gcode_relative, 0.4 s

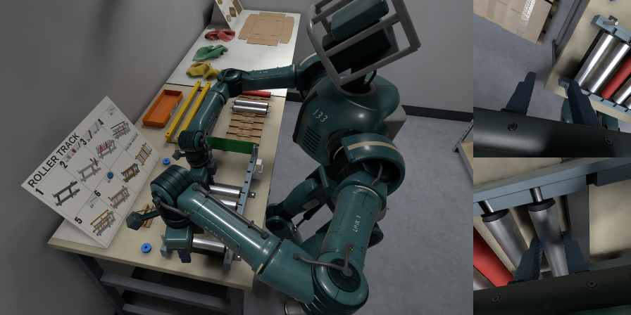R 427 30 62, -20 3 -98, -21 -98 1, 29. L 448 344 232, 0 0 -100, 0 -100 0, 45. Base. Camera 338 681 843, 0 -71 -70, -100 0 0

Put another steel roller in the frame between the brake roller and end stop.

T1 G91 G1 X0.1 Y0.0 Z-1.2 A-0.3 B0.0 C0.0 S44.1
